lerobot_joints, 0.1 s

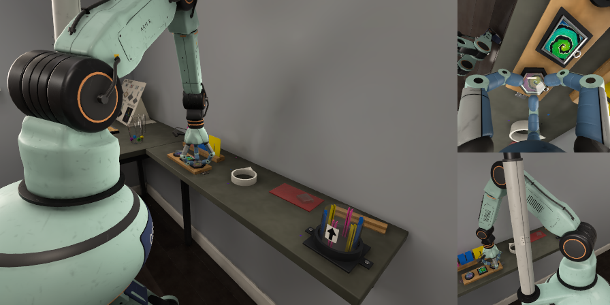R joints -54 44 108 -17 24 46, 249 395 25, 1 1 -100, 92 40 1, 38, tips 0 -27 132, 23 13 132, -24 13 132. Torso joints 273. Base. Camera 98 -463 410, 29 88 -36, 95 -31 1
{"j1.pos": -54.3, "j2.pos": 43.7, "j3.pos": 107.9, "j4.pos": -16.7, "j5.pos": 23.9, "j6.pos": 45.8, "grip.pos": 27, "thumb_x.pos": 0.0, "thumb_y.pos": -27.1, "thumb_z.pos": 132.1, "index_x.pos": 23.3, "index_y.pos": 13.2, "index_z.pos": 132.2, "middle_x.pos": -23.7, "middle_y.pos": 13.3, "middle_z.pos": 132.1, "t1.pos": 272.5, "forward.pos": 0.0, "left.pos": 0.0, "turn_left.pos": 0.0}

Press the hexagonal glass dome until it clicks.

{"j1.pos": -54.4, "j2.pos": 42.7, "j3.pos": 108.2, "j4.pos": -16.2, "j5.pos": 24.7, "j6.pos": 45.4, "grip.pos": 27, "thumb_x.pos": 0.0, "thumb_y.pos": -27.1, "thumb_z.pos": 132.0, "index_x.pos": 22.8, "index_y.pos": 12.7, "index_z.pos": 132.0, "middle_x.pos": -24.2, "middle_y.pos": 14.1, "middle_z.pos": 132.2, "t1.pos": 272.5, "forward.pos": 0.0, "left.pos": 0.0, "turn_left.pos": 0.0}
